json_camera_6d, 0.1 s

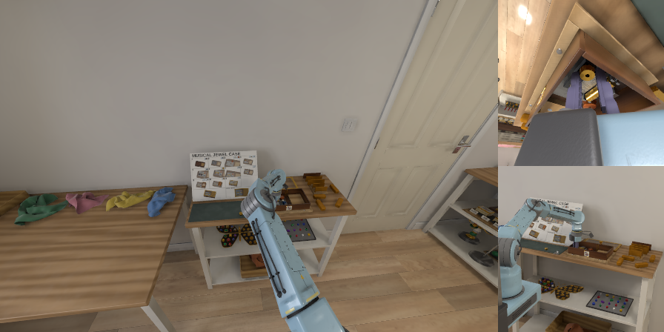R 147 225 973, 2 86 52, -80 -30 52, 19. Base. Camera 1536, 0 -85 -52
{"arm": {"position": [0.147, 0.225, 0.973], "rotation": [-0.600, 0.421, -0.680, -0.800, -0.299, 0.520], "gripper": 0.019}, "base": [0.000, 0.000, 0.000]}

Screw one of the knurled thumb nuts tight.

{"arm": {"position": [0.138, 0.226, 0.974], "rotation": [-0.600, 0.418, -0.682, -0.800, -0.315, 0.510], "gripper": 0.000}, "base": [0.000, 0.000, 0.000]}
